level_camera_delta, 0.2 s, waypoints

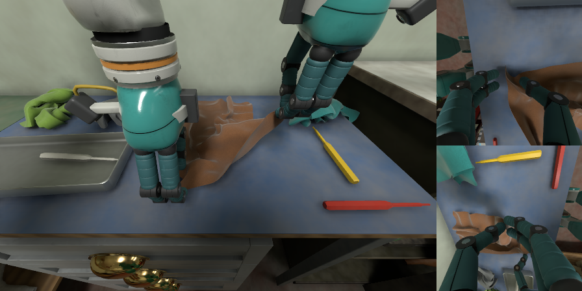R 104 114 203, 0 99 17, 0 17 -99, 0, tips 0 -15 144, 12 -1 146, -12 2 146. L -63 195 143, 0 100 0, 1 0 100, 34, tips 0 26 146, 12 -25 147, -12 -25 147. Base. Head 0 43. Camera 1049, 0 68 73, 100 0 0

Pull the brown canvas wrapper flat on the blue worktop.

R500501500500500500500t500517492i500485491m500485492 L501510499500500500501t500500500i500500499m500499501 B499500500 E504496
